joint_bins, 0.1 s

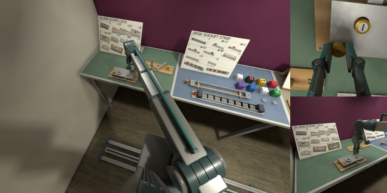R joints -40 91 144 144 0 -91 -148, 624 478 939, 0 0 -100, -14 99 0, 23. Torso joints 669. Camera 19 189 1642, 48 14 -86, 29 -96 0

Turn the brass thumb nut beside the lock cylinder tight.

128 128 128 128 128 128 149 0 128
